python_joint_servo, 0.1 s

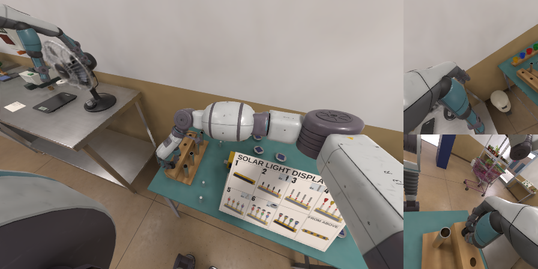R joints 94 3 -101 93 109 -57 -61, 419 286 100, 0 0 -100, -78 63 0, 12, tips 21 39 153, 34 75 154, 9 68 155. L joints 10 68 55 115 79 -104 7, 441 628 498, 0 0 -100, -100 -1 0, 119, tips 21 14 152, 30 -130 154, 6 -130 154. Torso joints 520. Base. Camera 159 28 691, 62 23 -75, 35 -94 0
right.servo_j([1.636, 0.057, -1.765, 1.623, 1.894, -1.000, -1.072])
right.gripper.move(0.012)
right.move_thumb(0.021, 0.039, 0.153)
right.move_index(0.034, 0.075, 0.154)
right.move_middle(0.009, 0.068, 0.155)
left.servo_j([0.180, 1.186, 0.956, 2.012, 1.379, -1.821, 0.127])
left.gripper.move(0.119)
left.move_thumb(0.021, 0.014, 0.152)
left.move_index(0.030, -0.130, 0.154)
left.move_middle(0.006, -0.130, 0.154)
torso.move(0.520)
base.move(0.000, 0.000, 0.000)

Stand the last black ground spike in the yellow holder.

right.gripper.move(0.009)
right.move_thumb(0.021, 0.043, 0.152)
right.move_middle(0.009, 0.068, 0.154)
base.move(0.000, 0.000, 0.001)
